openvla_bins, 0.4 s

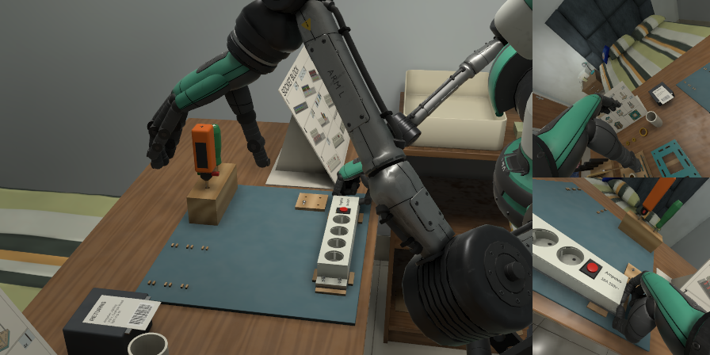R 206 69 1508, 1 92 39, -98 -8 20, 1, tips 17 33 106, 19 55 109, 7 44 66, -10 42 59, -22 40 53. L -63 -27 747, 3 89 46, 98 7 -19, 96, tips 15 12 123, 21 -106 124, 4 -106 125, -13 -107 122, -28 -104 102. Base. Camera 775, -3 -89 -45

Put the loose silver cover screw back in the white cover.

128 128 128 128 128 128 31 128 125 129 127 135 128 128 129 131 128 129 130 127 127 131 128 128 128 128 128 128 255 128 128 128 128 128 128 128 128 128 128 128 128 128 128 128 128 128 128
